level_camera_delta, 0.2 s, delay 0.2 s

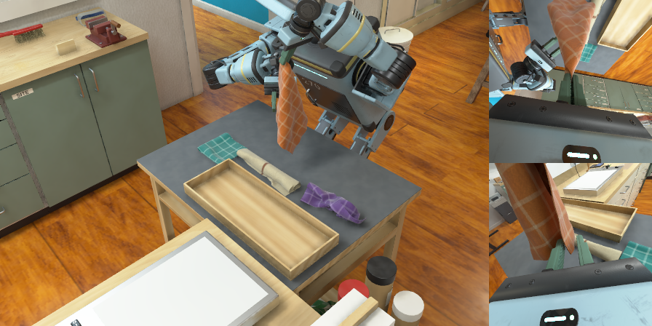R 68 860 1391, -10 35 -93, -99 0 11, 24. L 83 656 1333, -33 90 28, -74 -7 -67, 3. Base. Camera 1890, -4 62 79, 100 6 0

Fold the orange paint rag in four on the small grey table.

R500500500500500500494 L500500500500500500502
